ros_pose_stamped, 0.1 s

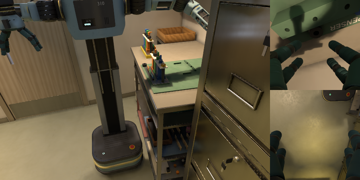R 303 -328 1210, 0 0 -100, 0 100 0, 112, tips 19 -66 131, 19 66 131, -19 66 131, -19 -66 131. L 270 756 957, 3 43 -90, -91 39 15, 45, tips 19 31 131, 19 -31 131, -19 -31 131, -19 31 131. Base. Camera 1091 -4 1402, -84 16 -52, 22 97 -6
right_pose: {position: {x: 0.3028, y: -0.3279, z: 1.2095}, orientation: {x: 0.000, y: -1.000, z: 0.000, w: 0.001}}
right_gripper: {position: 0.1117}
right_thumb: {thumb_x: 0.0186, thumb_y: -0.0658, thumb_z: 0.1312}
right_index: {index_x: 0.0186, index_y: 0.0657, index_z: 0.1312}
right_middle: {middle_x: -0.0186, middle_y: 0.0657, middle_z: 0.1312}
right_ring: {ring_x: -0.0186, ring_y: -0.0657, ring_z: 0.1312}
left_pose: {position: {x: 0.2703, y: 0.7559, z: 0.9567}, orientation: {x: -0.523, y: 0.823, z: 0.179, w: 0.134}}
left_gripper: {position: 0.0455}
left_thumb: {thumb_x: 0.0186, thumb_y: 0.0309, thumb_z: 0.1313}
left_index: {index_x: 0.0186, index_y: -0.0308, index_z: 0.1311}
left_middle: {middle_x: -0.0186, middle_y: -0.0310, middle_z: 0.1313}
left_ring: {ring_x: -0.0186, ring_y: 0.0311, ring_z: 0.1313}
base: {forward: 0.0000, left: 0.0000, turn_left: 0.000}

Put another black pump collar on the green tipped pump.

right_pose: {position: {x: 0.3028, y: -0.3280, z: 1.2094}, orientation: {x: 0.000, y: -1.000, z: 0.000, w: 0.001}}
left_pose: {position: {x: 0.2657, y: 0.7839, z: 0.9348}, orientation: {x: -0.646, y: 0.725, z: 0.165, w: 0.173}}
left_gripper: {position: 0.0454}
left_thumb: {thumb_x: 0.0186, thumb_y: 0.0310, thumb_z: 0.1313}
left_index: {index_x: 0.0186, index_y: -0.0310, index_z: 0.1311}
left_middle: {middle_x: -0.0186, middle_y: -0.0307, middle_z: 0.1313}
left_ring: {ring_x: -0.0186, ring_y: 0.0314, ring_z: 0.1313}
base: {forward: -0.0002, left: -0.0001, turn_left: 0.000}
